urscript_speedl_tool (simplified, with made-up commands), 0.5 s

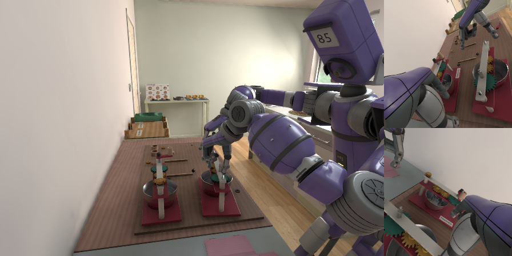R 93 324 844, 0 100 -7, -98 -2 -21, 72, tips 15 -12 123, 15 106 124, 6 44 75, -10 40 66. L 79 304 609, 0 100 0, 69 0 -73, 25, tips 15 -19 124, 15 -75 125, 6 -43 74, -10 -40 66. Base. Camera 542, 0 28 96, 100 0 0

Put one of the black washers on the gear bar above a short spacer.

right: speedl(in_tool([0.000, 0.000, 0.000, 0.00, 0.00, 0.00]), a=5)
right: rq_move(66)
right: set_thumb([0.000, 0.000, 0.000])
right: set_index([0.000, 0.000, 0.000])
right: set_middle([0.000, 0.000, 0.000])
right: set_ring([0.000, 0.000, 0.000])
left: speedl(in_tool([0.000, 0.000, 0.000, 0.00, 0.00, 0.00]), a=5)
left: rq_move(188)
left: set_thumb([0.000, 0.000, 0.000])
left: set_index([0.000, 0.000, 0.000])
left: set_middle([0.000, 0.000, 0.000])
left: set_ring([0.000, 0.000, 0.000])
set_base([-0.011, -0.154, 0.184])
